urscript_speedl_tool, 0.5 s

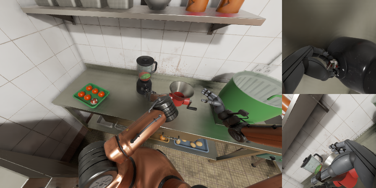R 348 398 338, -83 -15 53, 53 9 85, 81, tips 13 -10 103, 18 89 104, 3 90 105, -11 90 102. L 59 683 636, 12 15 98, 33 -94 10, 26, tips 13 -23 104, 20 -62 105, 5 -61 105, -8 -37 47. Camera 1651, 0 75 66, 100 0 0

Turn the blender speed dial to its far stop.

speedl(in_tool([0.000, 0.000, 0.000, 0.00, 0.00, 0.00]), a=5) # right
rq_move(0) # right
set_thumb([0.000, 0.000, 0.000]) # right
set_index([0.000, 0.000, 0.000]) # right
set_middle([0.000, 0.000, 0.000]) # right
set_ring([0.000, 0.000, 0.000]) # right
speedl(in_tool([0.001, 0.000, 0.002, 0.00, 0.00, 0.00]), a=5) # left
rq_move(0) # left
set_thumb([-0.001, 0.077, -0.001]) # left
set_index([0.001, -0.059, 0.001]) # left
set_middle([0.000, -0.064, 0.000]) # left
set_ring([0.000, 0.003, 0.009]) # left
